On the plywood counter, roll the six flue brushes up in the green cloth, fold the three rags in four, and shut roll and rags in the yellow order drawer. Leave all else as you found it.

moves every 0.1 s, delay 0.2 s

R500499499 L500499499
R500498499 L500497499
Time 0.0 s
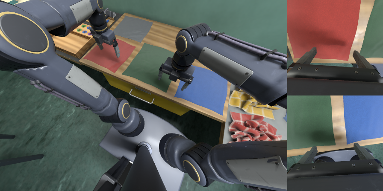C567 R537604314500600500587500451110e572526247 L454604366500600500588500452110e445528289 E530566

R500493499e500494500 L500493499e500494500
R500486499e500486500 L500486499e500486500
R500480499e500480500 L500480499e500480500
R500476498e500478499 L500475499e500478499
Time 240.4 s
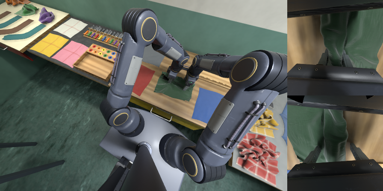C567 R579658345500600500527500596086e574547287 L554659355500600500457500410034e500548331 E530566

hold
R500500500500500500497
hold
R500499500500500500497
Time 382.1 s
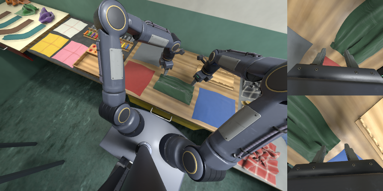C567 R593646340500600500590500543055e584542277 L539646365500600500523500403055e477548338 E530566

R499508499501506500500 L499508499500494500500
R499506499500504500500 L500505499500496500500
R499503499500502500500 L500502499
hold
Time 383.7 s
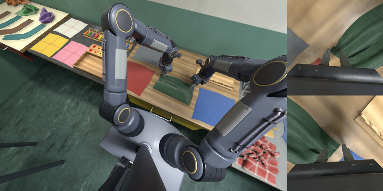C567 R593656340500600500594500533027e584546282 L539656365500600500533500406027e481551341 E530566

R500506499 L500506499
R500505499 L500505499
R500504499 L500503499
hold
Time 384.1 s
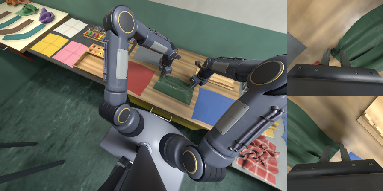C567 R593659340500600500594500533027e584547283 L540659365500600500533500406027e482553342 E530566

L500501500
hold
hold
L500501499
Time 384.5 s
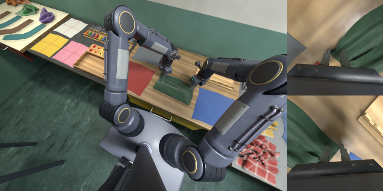C567 R593659341500600500594500533027e584547283 L540659366500600500533500406027e482553342 E530566

hold
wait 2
R498501499500500500497 L500501498500500500497
hold
R497501498 L501501497
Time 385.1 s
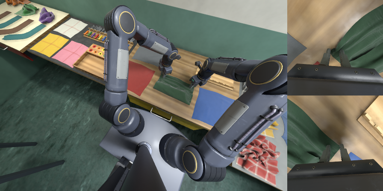C567 R593659341500600500594500533027e584547283 L540659366500600500533500406027e482553342 E530566

R497501498 L501501496500500500497
R497501498500500500497 L501501496
R497501498 L500501496500500500497
R497501498500500500497 L500501496
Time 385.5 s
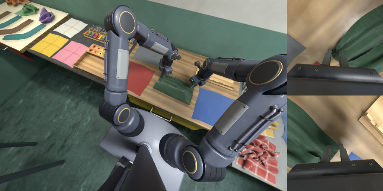C567 R592659341500600500594500533022e584547283 L541659365500600500533500406021e483552342 E530566

R497501497 L500501497500500500497
R497501497500500500497 L500501496
R497501498 L500501496500500500497
R497501498500500500497
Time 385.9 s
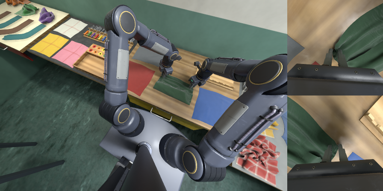C567 R592659340500600500594500533016e583547283 L541659364500600500533500406015e483552342 E530566

L499501498500500500497
R499501499500500500497
L499501499500500500497
R500501499500500500497
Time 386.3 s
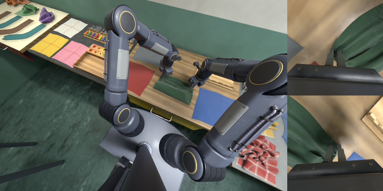C567 R591659340500600500594499533009e583546283 L541659363500600501533501406008e483552341 E530566

hold
R499501499500500500497
hold
hold
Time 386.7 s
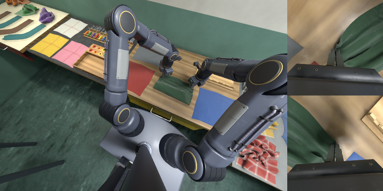C567 R591659340500600500594499533002e583546283 L541659363500600501533500406003e483552342 E530566

hold
hold
R500501499500500500508
hold
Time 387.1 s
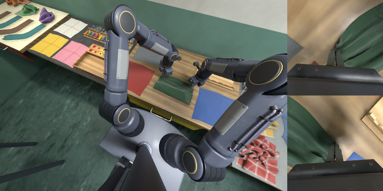C567 R591659340501600500594499533002e583546283 L541659363500600501533500406003e483552342 E530566

hold
hold
hold
hold
hold
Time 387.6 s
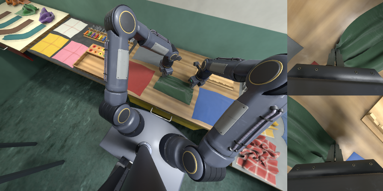C567 R591659340500600500594499533002e583546283 L541659363500600501533500406003e483552342 E530566

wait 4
R499499498500501500504 L499498498500499500497
R498496497500503500500 L499495498500497500500
R498491496500505500500 L499491497500495500500
R498487495500506500500 L499488496500494500504
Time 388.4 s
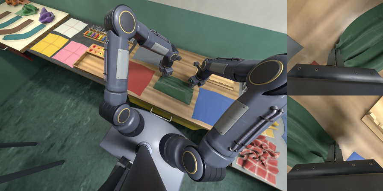C567 R591659339500600500595499532002e583546282 L541658363500600500535500406002e482551341 E530566

R497486495500509500500e492492494 L498487494500491500500
R496486494500512500500 L498487494500488500500
R496487493500516500500 L497487493500485500500
R496487492500518500500 L496487492500483500500
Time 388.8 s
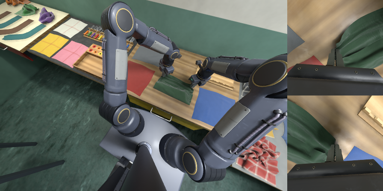C567 R590653338500600500598499519002e580543279 L540654361500600501547500412002e481548338 E530566

R496488490500518500500 L495487491500482500500
R496488490500518500500 L495488491499482500500
R495489490500518501500 L496489491499481501500
R496491491500518500500 L496491492500482501500
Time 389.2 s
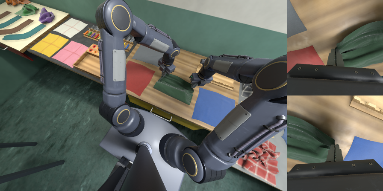C567 R588648334500600500600500493002e576539275 L539648358500600500568500426003e480544333 E530566

R496492491500518500500 L497493492500482500500
R495493491500518500500 L496493491500482500500
R495493491500518500500 L495493491500482500500
R495494490500518500500 L495493490501482500500
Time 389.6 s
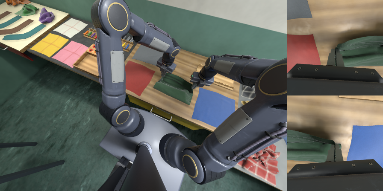C567 R586645331500600500594500467002e573536271 L537645355500600500585500447003e479540329 E530566

R495495490500518500500 L495495490500482500500
R495496489500519500500 L495496490500481500500
R495497489500518500500 L495497490500482500500
R495498488499518500500 L495498489500482500500e497496495
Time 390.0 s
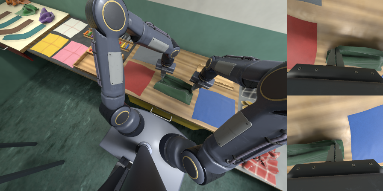C567 R584643327500600500582500443002e570533268 L535643351500600500596500472003e478537325 E530566

R495500488499518500500 L494500489500482501500e497497495
R495501488500518500500 L493501489500481501500
R496502488500519499500 L493502490500481501500
R496503487500518499500 L493503490500482500500
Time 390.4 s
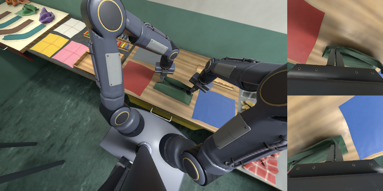C567 R582643322499600500565500424002e567532266 L534643346500600500600500498003e477536322 E530566

R496505486499517499500 L492505489501483500500
R496507485499515499500 L491506488501485501500
R497507486499513499500 L492507489500488501500
R498507488500510499500 L492507492500490501500
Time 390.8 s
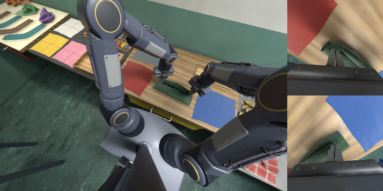C567 R579645318499600500545500411002e564531264 L532645342501600500598499521003e477534319 E530566

R499506490499507499500 L493506494500492501500
R500505492499505499500 L494504496501494502500
R502503494499503499500 L495502499
R503501496
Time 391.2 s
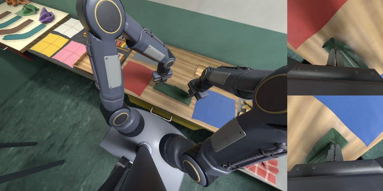C567 R577647315499600500534501406002e563530264 L530647338501600499595499532003e478533318 E530566

hold
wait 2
R503500497499499499500 L496500501500501501500
R503500497499492499500 L496500501500507501500
R503500497499484498500e502500501 L496500501501515501500
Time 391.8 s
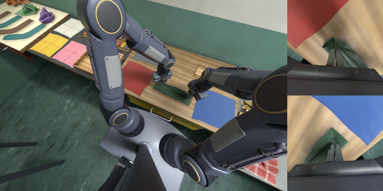C567 R577647314499600500534501406002e563530263 L530647338501600500594499533003e478533318 E530566

R504500498500476498500 L496500501501524501500
R503500498500468499500 L497500501501532501500
R502501498499460499500 L497500501500540501500
R502500498499455499500 L498500500500545501500
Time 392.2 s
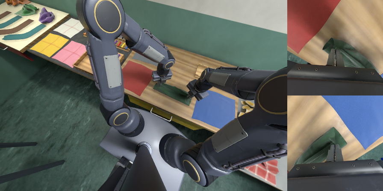C567 R578647314500600501557501418002e566530263 L530647338501600500600499508003e476534320 E530566

R501500499500449500500 L499500500500551501500
R501499499500447500500 L499500500500553500500
R500499499500447500500 L500500500500552500500
R499499499500447500500 L500499499500552500500
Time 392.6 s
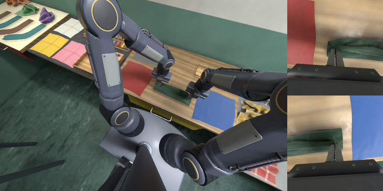C567 R578648314500600500596500471002e573531261 L529648339499600500583500444003e474536323 E530566

R500500499500447500500e514502498 L500499499500553500500e491507512
R500500499500447500500 L500499500500553499500
R499500499500447500500 L499500500500554499500
R500499499500448500500 L500500499500553500500
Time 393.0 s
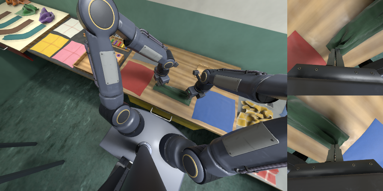C567 R578648314500600500589500545002e580532260 L529648339500600500521500402002e470539328 E530566

R500499499500449500500 L500500499500551500500
R500499500500452500500 L500499499500548500500
R499500500500456500500 L499499499501544500500
R499500499501461501500 L500500499500539500500
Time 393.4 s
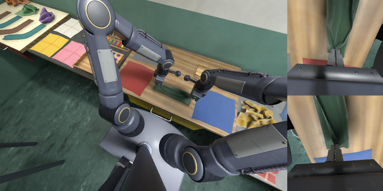C567 R578648314500600500534500594002e586533259 L529648339500600500449500414002e467542332 E530566

R500500499501467501500 L499500499500533500500
R500499499500475500500 L500499499500525500500
R499499499500482500500 L500499499500518499500
R499499499500487500500 L500500499500513500500
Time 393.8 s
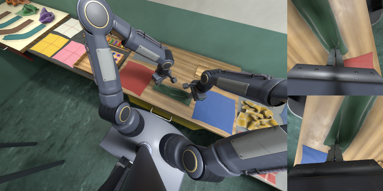C567 R578648314499600500483500598002e590535258 L529648339500600500413500452002e466544334 E530566

R500499499500493500500 L499500499500508500500
hold
R500500499500499500500
L500499499
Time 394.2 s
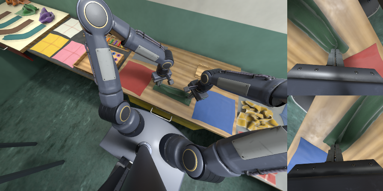C567 R578648314500600500467500594002e591535258 L529648339500600500406500467002e465544334 E530566

hold
hold
hold
hold
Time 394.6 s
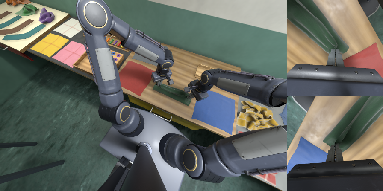C567 R578648314500600500466500594002e591535258 L529648339500600500406500467002e465544334 E530566

R499497499 L499498499
R499495499 L499496499
R499494498 L499494498
R499493497 L499492497
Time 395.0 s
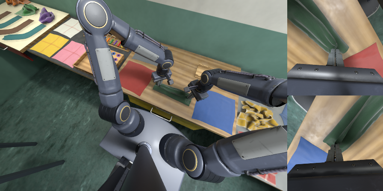C567 R578647314500600500466500594002e591535257 L529647339500600500406500467002e465544334 E530566

R498492497 L499492497
R498492497 L498492496
R498492496 L498492496
R498492494 L498492495
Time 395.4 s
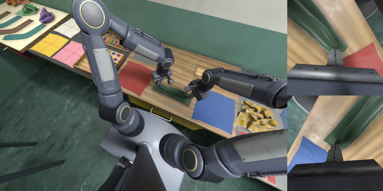C567 R578644313500600500466500594002e590534255 L529644338500600500406500467002e464542332 E530566

R497493493 L497493494
R497495493 L496494493
R497496493 L496496493
R497496494 L497497494
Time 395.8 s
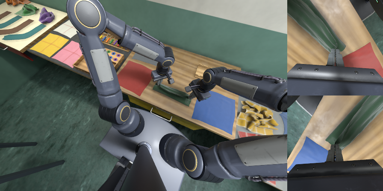C567 R577641311500600500466500594002e590532252 L528641336500600500406500467002e462541329 E530566

R498497495 L498497495
R498498496 L498497496
hold
R499499499
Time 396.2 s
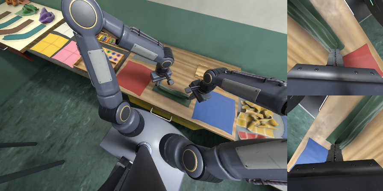C567 R576640309500600500466500594002e589532250 L527640334500600500406500467002e461540328 E530566

hold
hold
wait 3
R500500499502500499500 L500500498502500499500
R499501498503500498500 L499501498503500498500
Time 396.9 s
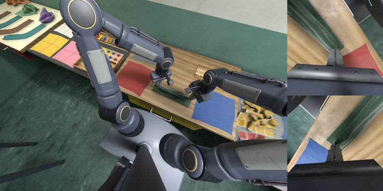C567 R576640309500600500466500594002e589532249 L527640334500600500406500467002e461540328 E530566

R499502497505500497500 L499502498505500498500
R499503497507500496500 L498503497507500497500
R499503497509500496500 L499503496509500495500
R498504496511500495500 L498504495511500494500
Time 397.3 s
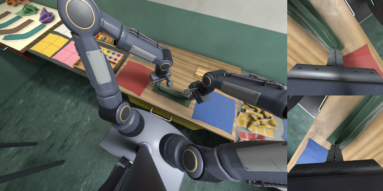C567 R576641308503600505466496594002e588531247 L527641333502600505406504467002e461538325 E530566

R498504496511500494500 L498504496511500495500
R498504496511500494500 L498504496511500495500
R498505497511500495500 L498505496511500495500
R498505497512500495500 L498506496512500494500e505497496
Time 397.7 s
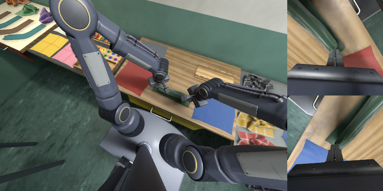C567 R575643307510597520466485593002e585529243 L526643332510598520407516468002e461535321 E530566

R499506496511500494500e484496501 L497506496511500494500
R498507496511500494500 L497507495511500495500
R498508496511500494500 L498507496511500495500
R498508495511500495500 L499508496511500495500
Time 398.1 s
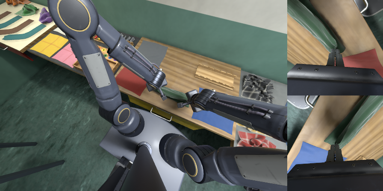C567 R575645306517592535464472589002e579527243 L525645330517592535408528472002e464534320 E530566

R498508495510500495500e501504520 L498508496510500494500
R498508497510500495500 L498508496510500495500
R499507498510500496500 L499507497509500495500
R498505499509500497500 L500505497508500496500
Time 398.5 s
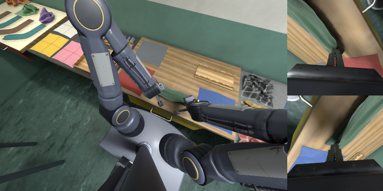C567 R574649304524584548461463584002e578529252 L524649329523584549411538477002e474537325 E530566

L499503497506500497500
R498501500503500499500 L499502498504500498500
L500501498
L500501499501500499500
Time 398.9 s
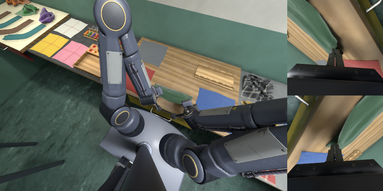C567 R573651304527578556460456580002e578531259 L524651328528577557413545481002e484541329 E530566

hold
hold
hold
hold
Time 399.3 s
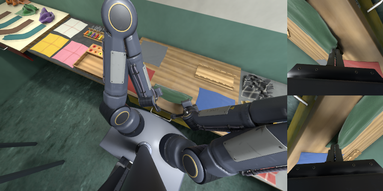C567 R573651304527578557460455580002e578531260 L524652328528576558413546482002e485542330 E530566

hold
hold
hold
hold
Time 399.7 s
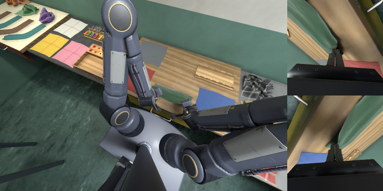C567 R573651304527578557460455580002e578531260 L524652328528576558413546482002e485542330 E530566

hold
R500499499500500500514 L499499499500500500514
hold
hold
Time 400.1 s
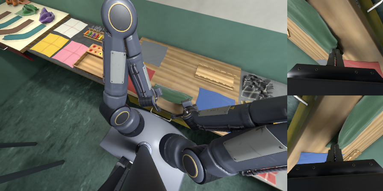C567 R573651304527578557460455580002e578531260 L524652328528576558413546482002e485542330 E530566

R499500500
hold
hold
hold
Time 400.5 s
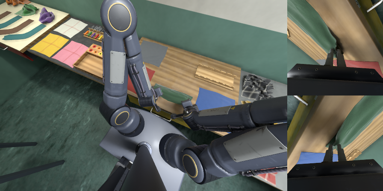C567 R573651304527578557460455580016e578531260 L524652328528576558413546482016e485541330 E530566

hold
hold
hold
hold
hold
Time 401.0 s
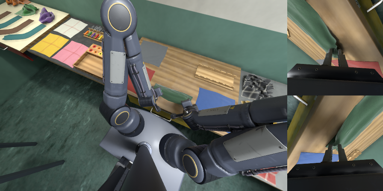C567 R573651304527578557460455580016e578531260 L524652328528576558413546482016e485541330 E530566

hold
hold
hold
hold
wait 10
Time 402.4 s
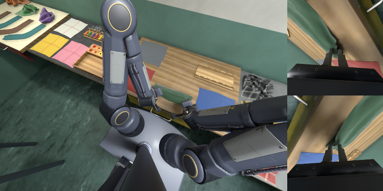C567 R573651304527578557460455580016e578531260 L524652328528576558413546482016e485541330 E530566

hold
hold
hold
hold
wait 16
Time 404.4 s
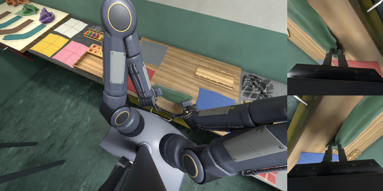C567 R573651304527578557460455580016e578531260 L524652328528576558413546482016e485541330 E530566

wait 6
R500499499
R500498497498500501500 L499499499498500501500
R500497496495500502500 L497497497496500503500
R499495494493501503500 L496495495493500504500
R498494492491501504500 L495494494491500505500
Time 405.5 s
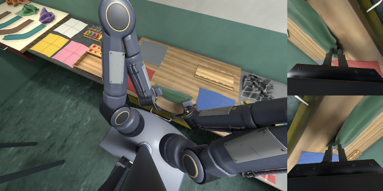C567 R573651303526580554460458581016e578530256 L524651327527579556412544481016e482540328 E530566

R499492492490501505500 L494492495489499505500
R500491494490501506500 L494491496489498505500
R500490494490503507500 L495491496488497504500
R501490494489505508500 L495490497487495504500
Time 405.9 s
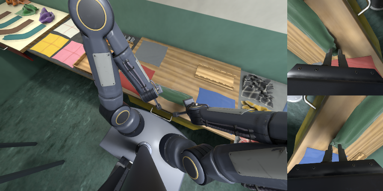C567 R573648301521588542464467587016e578527244 L522648326520587544410534474016e468534320 E530566

R502489494488507509500 L494489497487492503500
R503488494488508509500 L493488498486491503500
R505488494488509509500 L493487499486491504500
R507488495489509509500 L494487500487491504500
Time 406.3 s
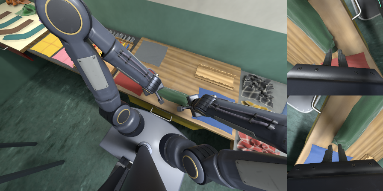C567 R574643299513596526476477595016e582527236 L519644325513595528412524459016e458532313 E530566

R509487497491510508500 L494487501488490503500
R513486499492512506500 L494487503490488502500
R517486500493514505500 L494487504492486502500
R520487501494515504500 L495487505493485502500
